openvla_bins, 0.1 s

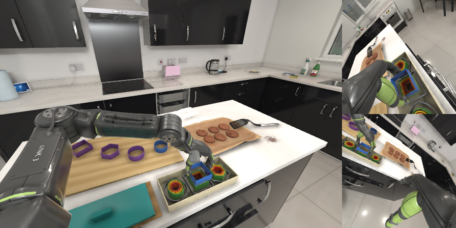R 418 144 246, 0 89 46, -16 -45 88, 96, tips 15 -12 123, 21 106 124, 4 106 125, -13 107 122, -28 104 102. L 100 198 518, 0 89 46, -91 19 -36, 64, tips 15 -7 124, 24 -86 125, 6 -86 125, -10 -43 56, -22 -42 51. Base. Camera 1439, 0 -89 -46

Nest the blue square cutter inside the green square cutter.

128 128 128 128 128 128 255 128 128 128 128 128 128 128 128 128 128 128 128 128 128 128 128 128 128 127 129 129 131 128 128 128 128 128 128 128 128 128 128 128 128 128 128 128 128 128 128
